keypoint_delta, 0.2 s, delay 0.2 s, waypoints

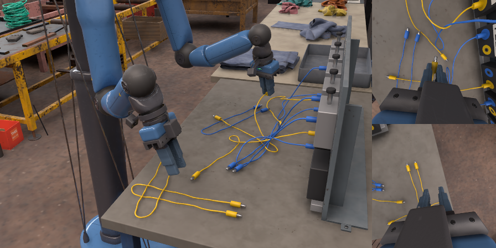R -43 509 767, 33 93 -17, -45 -1 -89, 24. L 283 544 1301, 22 96 15, 66 -3 -75, 13. Base. Camera 681, -2 46 89, 100 4 0

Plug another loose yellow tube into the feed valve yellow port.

R499500499502500502502500502 L537494486504497487538495476 B501500500
